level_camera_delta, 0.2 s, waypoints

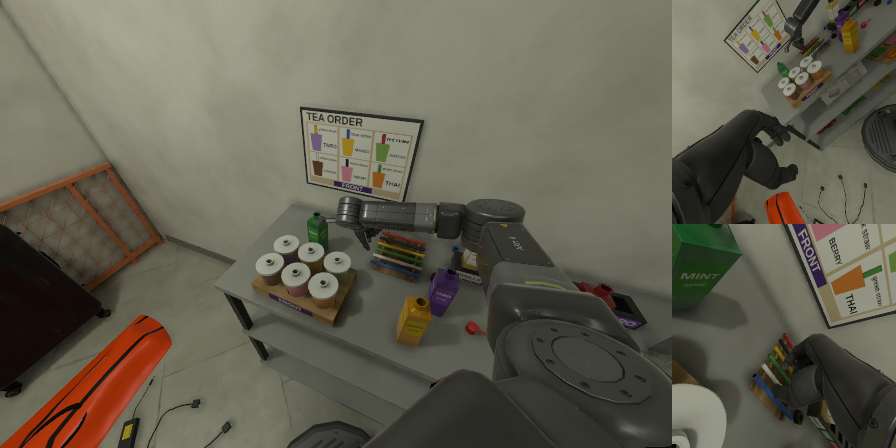R 112 543 540, 32 94 -11, 25 3 97, 12, tips 15 28 124, 15 66 125, 6 44 74, -10 40 66, -21 39 60. L -449 283 67, 0 100 1, -50 1 -87, 37, tips 15 -20 124, 24 -73 125, 7 -73 125, -10 -40 66, -22 -39 60. Base. Head -30 40. Camera 662, 0 65 76, 100 0 0

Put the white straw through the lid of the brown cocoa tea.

R532534527502515498499t500499500i499500500m500500500r500500500l500501499 L500500500499500500499t500500500i500499500r500500500l500500499 B500500501 E501500
